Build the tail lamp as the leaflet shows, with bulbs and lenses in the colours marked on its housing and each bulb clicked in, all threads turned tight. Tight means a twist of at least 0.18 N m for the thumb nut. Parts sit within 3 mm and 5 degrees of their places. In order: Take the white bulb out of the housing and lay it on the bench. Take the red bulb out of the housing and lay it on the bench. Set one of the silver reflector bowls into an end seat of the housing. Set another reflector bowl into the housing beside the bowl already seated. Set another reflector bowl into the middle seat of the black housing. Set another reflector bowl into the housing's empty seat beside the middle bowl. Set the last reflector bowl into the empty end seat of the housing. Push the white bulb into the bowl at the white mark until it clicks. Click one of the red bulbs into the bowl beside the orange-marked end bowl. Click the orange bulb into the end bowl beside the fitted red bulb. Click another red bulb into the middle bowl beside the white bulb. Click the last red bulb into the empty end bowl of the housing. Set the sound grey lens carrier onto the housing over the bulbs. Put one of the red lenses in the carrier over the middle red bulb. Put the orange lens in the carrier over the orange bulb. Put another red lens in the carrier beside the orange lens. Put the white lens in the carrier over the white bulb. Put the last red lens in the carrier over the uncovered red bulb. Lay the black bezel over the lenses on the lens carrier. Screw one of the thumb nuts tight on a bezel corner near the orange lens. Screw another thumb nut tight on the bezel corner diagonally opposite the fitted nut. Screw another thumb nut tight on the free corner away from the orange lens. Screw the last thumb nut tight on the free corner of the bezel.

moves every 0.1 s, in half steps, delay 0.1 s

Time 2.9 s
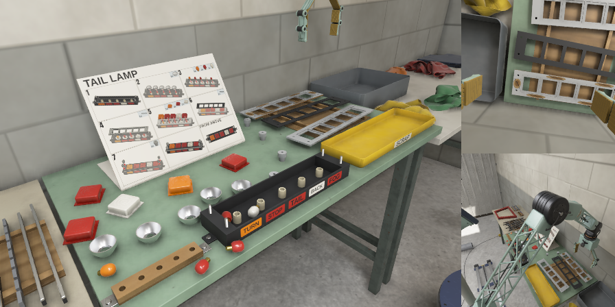C528 R579547565500600500423500436176e651401494

hold
B500502503
B500508512
B500516525
B501525539
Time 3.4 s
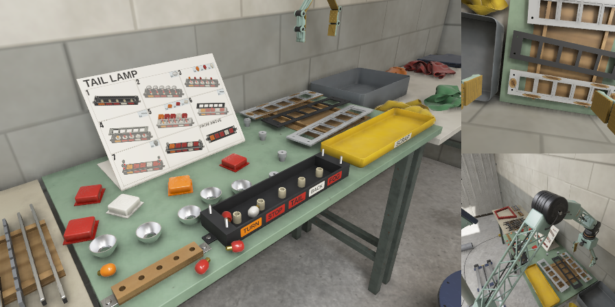C528 R572547558499600499425499434176e647401490

B502533550
B503540559
B505546567
B508550574
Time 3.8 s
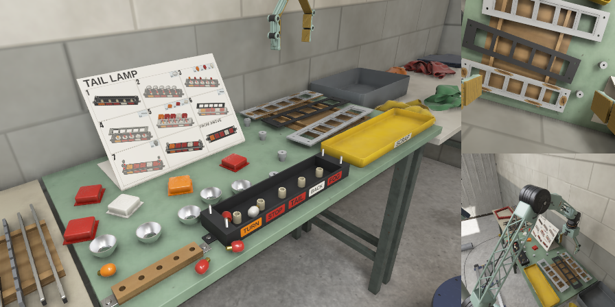C528 R538547520500600500437500423176e623401466

B511552579
B515553581
B518552580
B520550578
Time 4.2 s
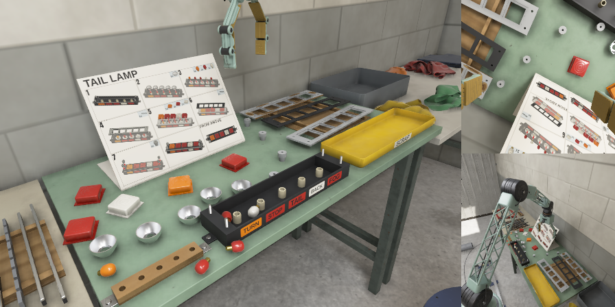C528 R498547462501600501456501410176e593401428

B521545573
B521539567
B520533559
B518526549
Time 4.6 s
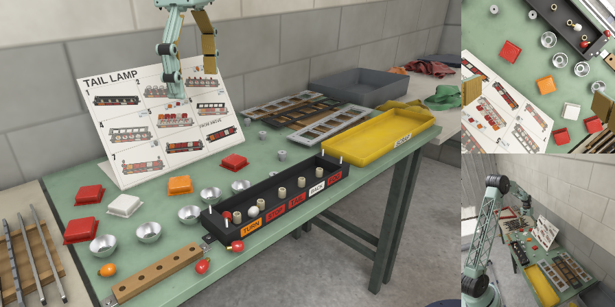C528 R472547405501600502476502403176e573402395

B514519537
B509512524
B505506512
hold
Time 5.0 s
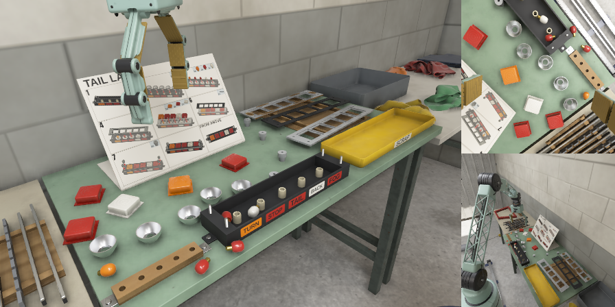C528 R466547388500600501482501402176e567401381

hold
hold
hold
hold
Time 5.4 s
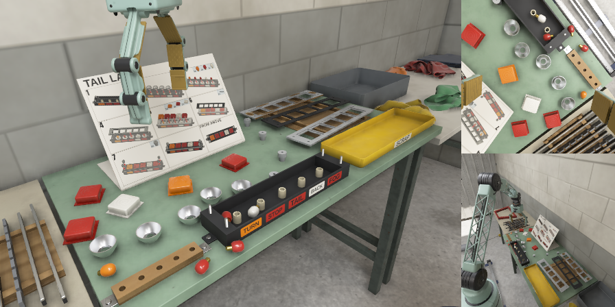C528 R466547388500600500482500402176e567401382

hold
R500502500
R500510500e500510500
R500524500e500524500
R500538500e500538500
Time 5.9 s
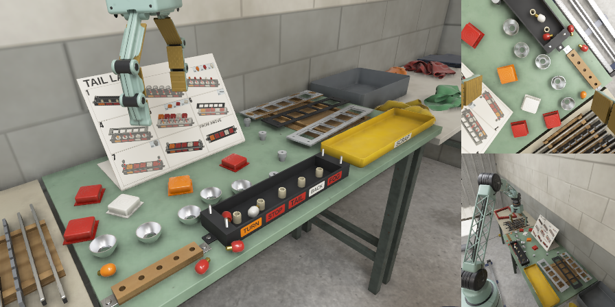C528 R466550388500600500482500402176e567403382

R500548500e497546500
R500554500e496548501
R500550500e497546500
R500546500e499544498
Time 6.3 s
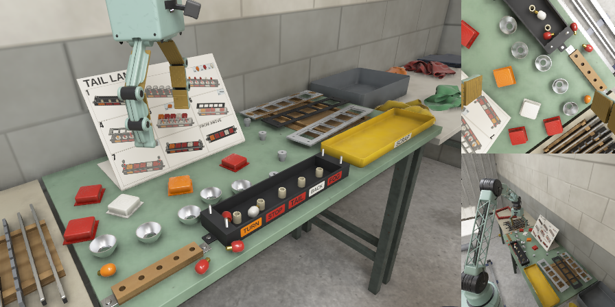C528 R466560388500600500482500402176e566413382

R500542500e500544500
R500544500e500544500
R500542500e500544500
R500542500e500544500
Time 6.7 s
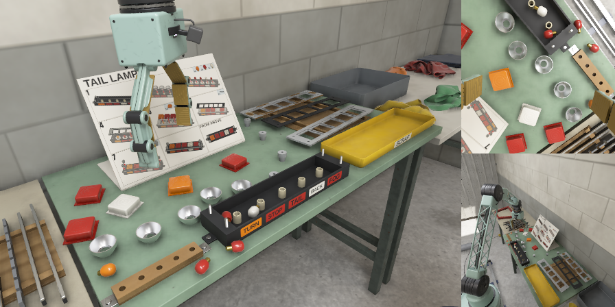C528 R466569388500600500482500402176e566422382

R500544500e500544500
R500544500e500544500
R500542500e500544500
R500538500e502542499
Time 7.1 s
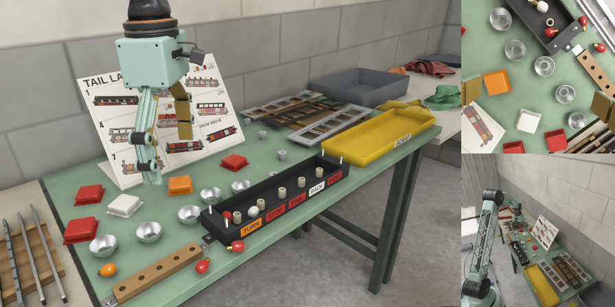C528 R466578388500600500482500402176e566431382

R500528500e504538499
R500514500e504522499
hold
hold
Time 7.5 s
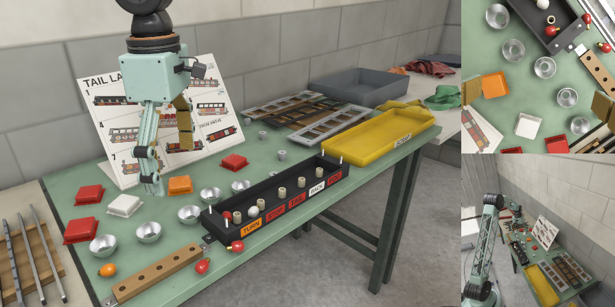C528 R466582388500600500482500402176e567436382

hold
hold
R506476501500494500496
R512452499500486500485
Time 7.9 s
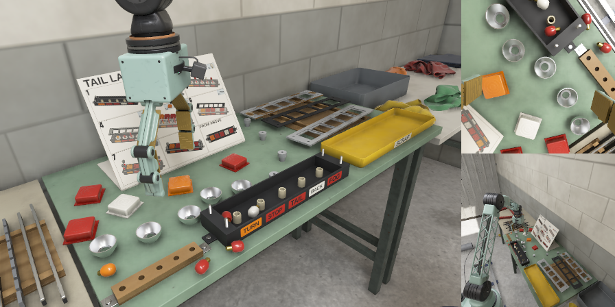C528 R467579388500600500485500401174e568436382

R522454499500476503500
R529480498498468504481
R533496500497464502500
R536498501497462502486
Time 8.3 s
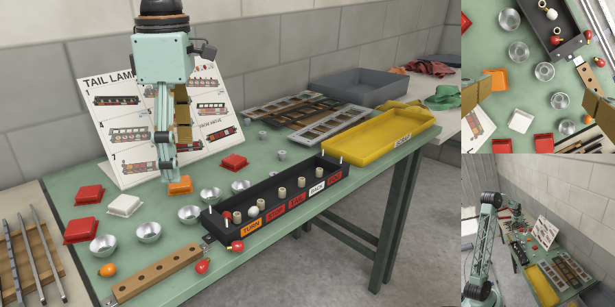C528 R473574388497600498508499400147e575430382

R533500500498462501500
R534500499498464501487
R533500497497464502500
R534500499496464501487
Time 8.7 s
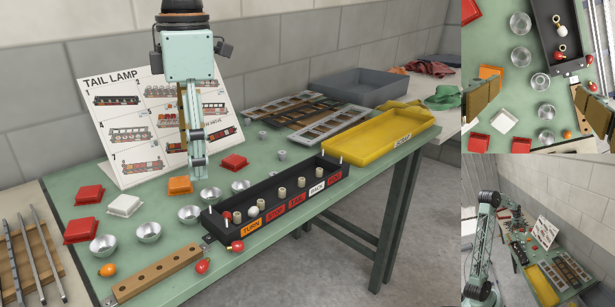C528 R479574388496600496532498405128e581426383

R533500500497462500500
R532502499497462500486
R533498497496464501500
R534498499496464501486
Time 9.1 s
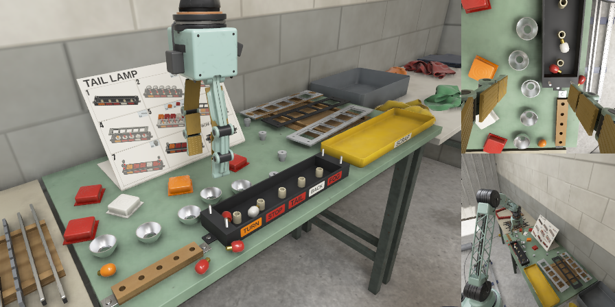C528 R486574388496600493556497418105e586423384

R533500500497464500500
R534502499496462498487
R534500499496462498500
R534500499496464498487
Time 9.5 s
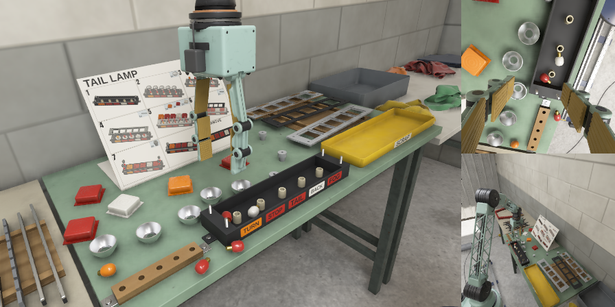C528 R493574388498599490577495436083e589421385

R534500499496464498500
R533502500494462499486
R533506500494462499500
R534512499496464498488
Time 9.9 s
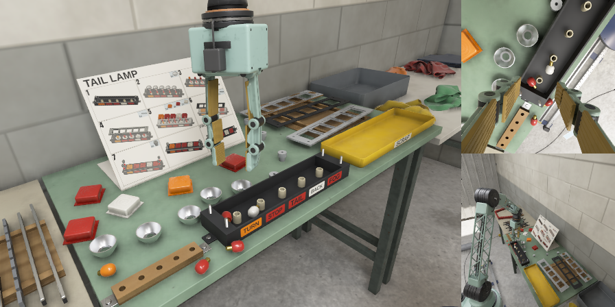C528 R500575388501599486591493459060e592419386

R532538499498466497500
R529564498498468497500
R517576500499478498500
R510566500499490498500
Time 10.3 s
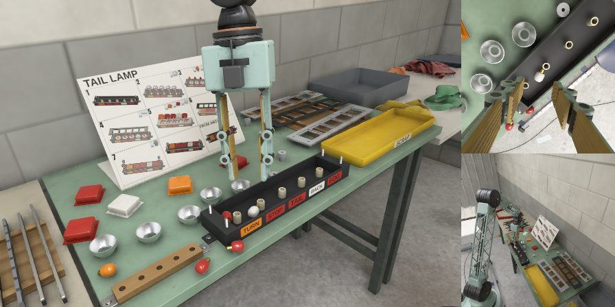C528 R505586388505599485598492480051e587422387

R504540499
hold
hold
hold
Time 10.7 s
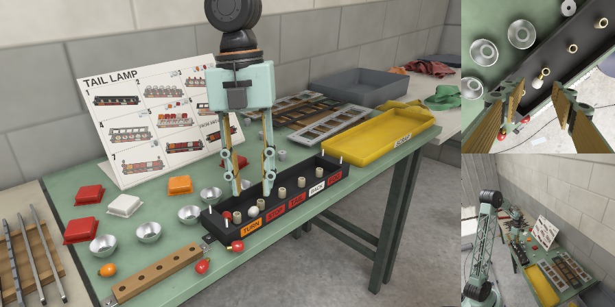C528 R506591388506599485598491481051e584424388

R498502501502504499495
R497504500505506496491
R497506500506508495500
R498506497505510494489
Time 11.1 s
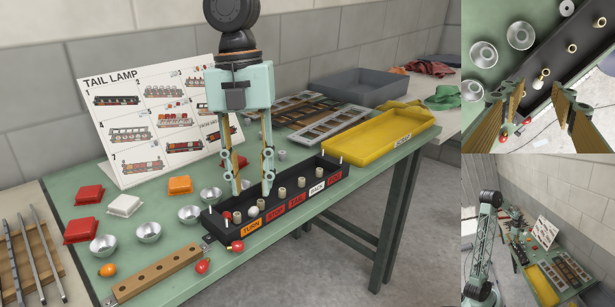C528 R506592387508599488597490477040e583425387

R499506498505510494500
R499506498505510494496
R500506497505510494500
R499506498504510495497
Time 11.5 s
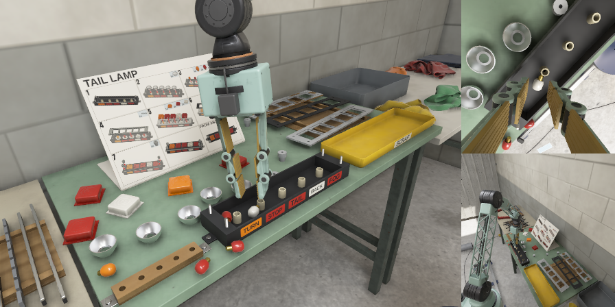C528 R505593387511599490594486470035e580427386

R498506497505510494500
R499504498505510494496
R499504498505510494500
R500506500504510495496
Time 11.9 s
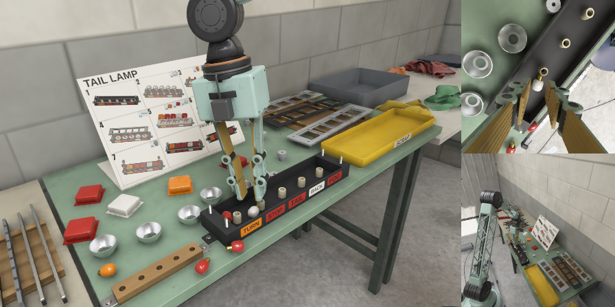C528 R505594387515599493591484462029e577428385

R499508498502510493500
R499508498504510492500
R499514498
R503518498
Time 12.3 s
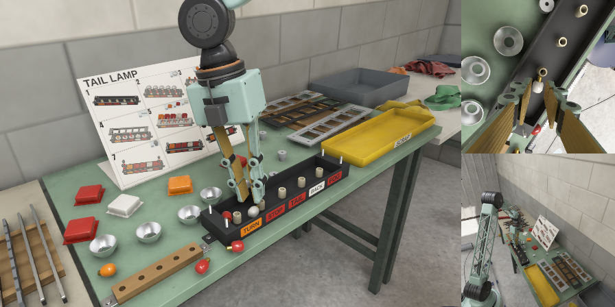C528 R505596386519598494588481456025e574431384

R506520498500500500500
R503516498
R502516499
R502518499
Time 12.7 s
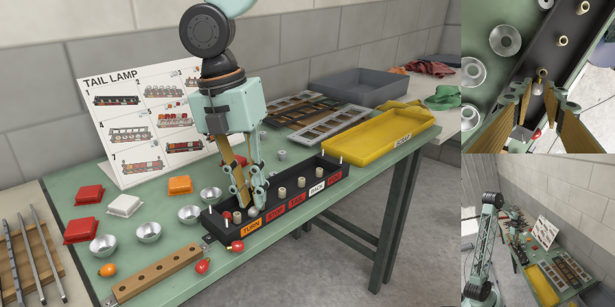C528 R506599386519598494588480456025e572432384

R504520499
R504518499
hold
hold
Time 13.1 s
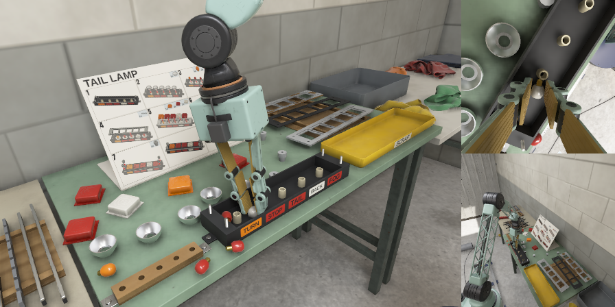C528 R506603386519598494588480456025e571433384

hold
hold
R500500500500500500491
hold
hold
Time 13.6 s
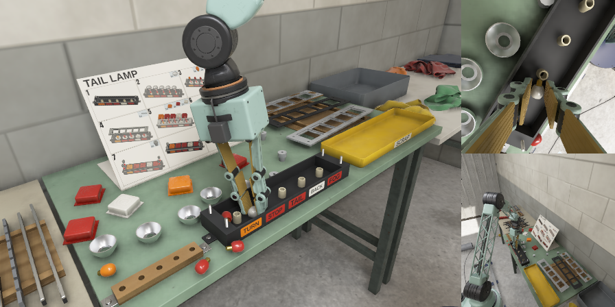C528 R506603386519598494588481456021e571433384

hold
hold
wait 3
R497482500
R494462502
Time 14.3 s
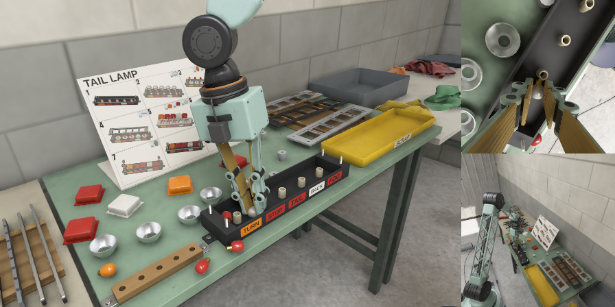C528 R506602386519598494588480456020e571433384

R490444507
R488442517
R479450541
R468464567
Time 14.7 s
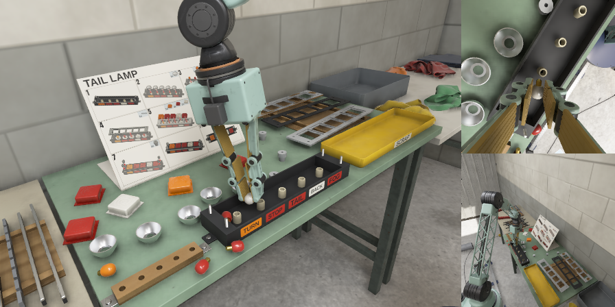C528 R504591388518598494588481456020e576429385

R460484586
R457496595
R455502599
R455504599
